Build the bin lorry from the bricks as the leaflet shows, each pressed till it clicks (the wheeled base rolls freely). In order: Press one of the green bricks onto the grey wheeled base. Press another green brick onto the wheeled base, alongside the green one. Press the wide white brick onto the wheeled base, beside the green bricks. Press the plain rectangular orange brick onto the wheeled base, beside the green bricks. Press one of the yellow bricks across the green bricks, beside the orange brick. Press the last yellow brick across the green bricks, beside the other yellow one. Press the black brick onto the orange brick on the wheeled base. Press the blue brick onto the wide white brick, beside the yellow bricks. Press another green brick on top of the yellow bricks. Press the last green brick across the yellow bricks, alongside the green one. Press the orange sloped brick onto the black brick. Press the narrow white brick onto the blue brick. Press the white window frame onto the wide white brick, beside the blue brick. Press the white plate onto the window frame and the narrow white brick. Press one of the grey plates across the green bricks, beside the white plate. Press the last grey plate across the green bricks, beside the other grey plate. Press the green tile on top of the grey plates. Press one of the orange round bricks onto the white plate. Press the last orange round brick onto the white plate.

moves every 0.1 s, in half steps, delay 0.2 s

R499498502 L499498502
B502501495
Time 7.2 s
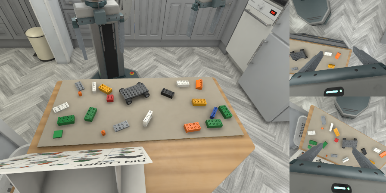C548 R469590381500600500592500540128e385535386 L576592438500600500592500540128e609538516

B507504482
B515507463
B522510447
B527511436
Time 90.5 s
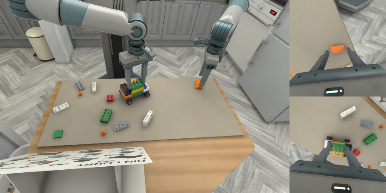C548 R500630382500600500413500450062e416547386 L585641406500600500524500597076e625558480

R494500501
hold
hold
hold
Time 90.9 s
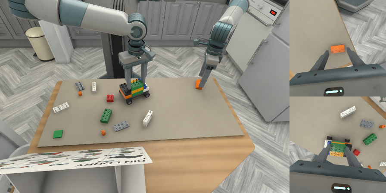C548 R499630381500600500413500450062e415547386 L585642406500600500524500597076e625558479

hold
hold
R499500502502500501511
hold
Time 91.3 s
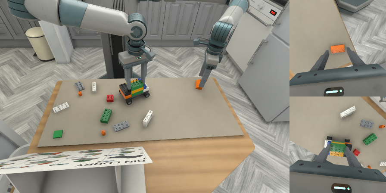C548 R499630381500600500413500450062e415547385 L585641406500600500524500597076e625558480

hold
hold
R496486502
R496464502
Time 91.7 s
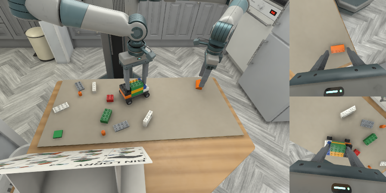C548 R499630381500600500413500450073e416547386 L585641406500600500524500597076e625558480

R488446493498492499500
R473436476498478499500
R448444450500458500503
R420460421500438500500
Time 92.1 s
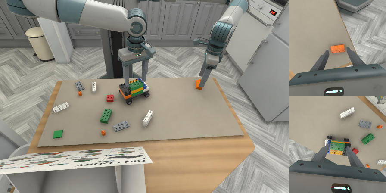C548 R498625381500600500414500448073e415545386 L585641406500600500524500597076e625558480

R401486403500424500500
R391512393500416500500e418528492
R395538395500418500500e427536494
R403564404500424500500e440550495
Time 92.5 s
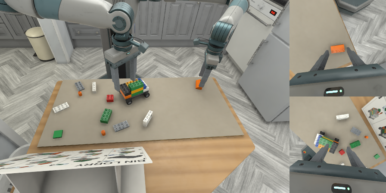C548 R486619368500600500437500423076e405543385 L585641406500600500524500597076e625558480

R421582422500436500500
R442592445499454502500
R463584467497470500500
R481568485
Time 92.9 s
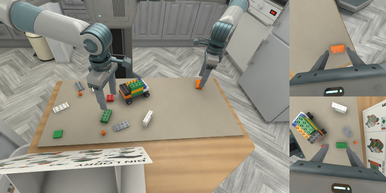C548 R471630353500600501473501404076e393550384 L585641406500600500524500597076e625558480

R491544492
R496524499
hold
R499502502500500500500
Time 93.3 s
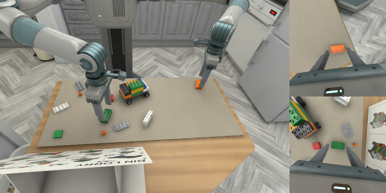C548 R468641350500600500483500402076e391558384 L585641406500600500524500597076e625558480

hold
hold
hold
R497506503
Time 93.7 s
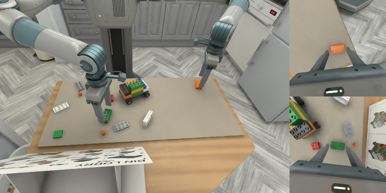C548 R468641349500600500483500402076e391559384 L585641406500600500524500597076e625558480

R497516503
R497530503
R499538502
R499530502
R499516502500500500460
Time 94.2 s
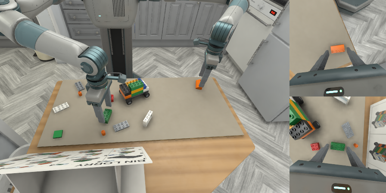C548 R468644350500600500483500402076e391560384 L585641406500600500524500597076e625558480

R499502502500500500460
R499498502500500500460
R499498502500500500490
R499494502498500499490
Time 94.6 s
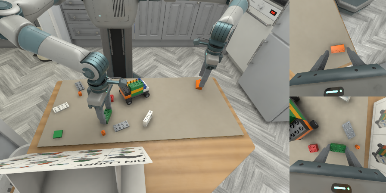C548 R468648350500600500483500402062e392562384 L585641406500600500524500597076e625558480

R499474504498502499490
R502448507498504499500
R510410519500512500500
R522382536500522500500
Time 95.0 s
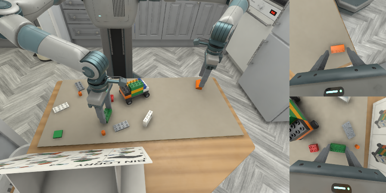C548 R468646350500600500482500402062e391562384 L585641406500600500524500597076e625558480

R539372563502538501500
R555380587502552501500
R570402607502566501500e549430507
R578426619500574500500e558436509
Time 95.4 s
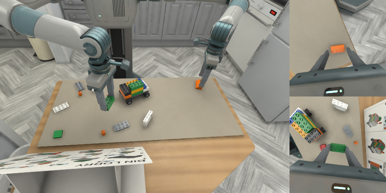C548 R472628356500600499468500405062e392552384 L585641406500600500524500597076e625558480

R580454623501576498500e566450508
R577478620501574498500
R567502607503566500500
R555520587503554500500
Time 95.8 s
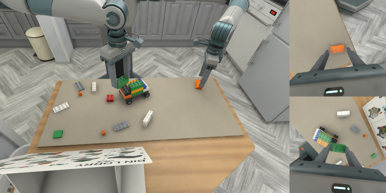C548 R485617374500600499434499425062e400541385 L586641406500600500524500597076e625558480

R537540559501536498500
R520552535501520498500
R506554515
R501546506500504500500
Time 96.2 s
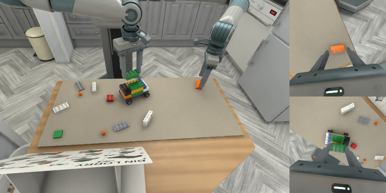C548 R494620388500600500415500448062e410539386 L586641406500600500524500597076e625558480

R499528502
R499514502
hold
hold
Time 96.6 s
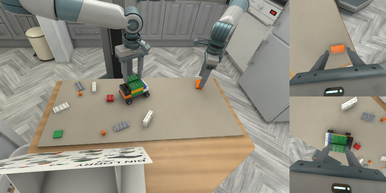C548 R495628389500600500414500450062e411544385 L585641406500600500524500597076e625558480

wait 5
R498500499
R500502497
hold
hold
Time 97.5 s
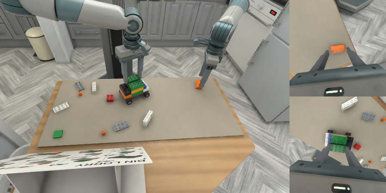C548 R495628389500600500414500450062e412544385 L585641406500600500524500597076e625558480

R499502502
R499508502
R499524502
R499538502
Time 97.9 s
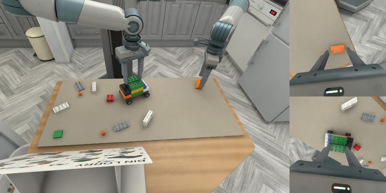C548 R495629388500600500414500450062e412544385 L585641406500600500524500597076e625558480

R497540500
R497532500
R496518499
R496504499
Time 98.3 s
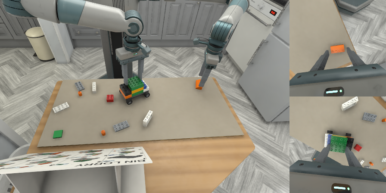C548 R496630388500600500414500450062e412546385 L585641406500600500524500597076e625558480

R494500501
hold
R499500502
hold
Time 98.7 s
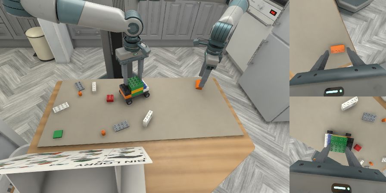C548 R495630388500600500414500450062e412546385 L585642406500600500524500597076e625558479

hold
hold
hold
hold
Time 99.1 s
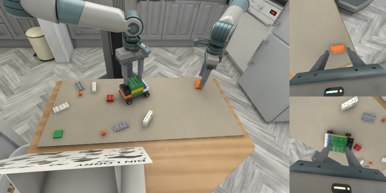C548 R495630388500600500414500450062e412546385 L585641406500600500524500597076e625558480

L497506500
L497516500
L497530500
L497538500
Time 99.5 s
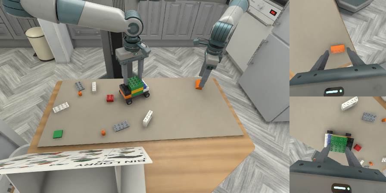C548 R495630388500600500414500450062e412546385 L585642406500600500524500597076e625558480

L497532503
R497500500500500500511 L499518502500500500460
L499504502500500500460
L499498502500500500460
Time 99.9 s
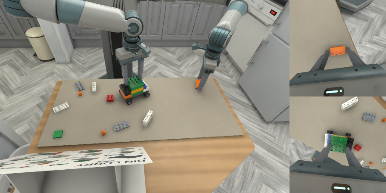C548 R495630388500600500414500450062e412546385 L585647406500600500524500597076e625559478

R497498503 L497498503500500500490
R497494503 L496494502500500500490
R497474503 L494474501500498500490
R494450498 L487448497
R471430484500498500500 L464416491500492500500
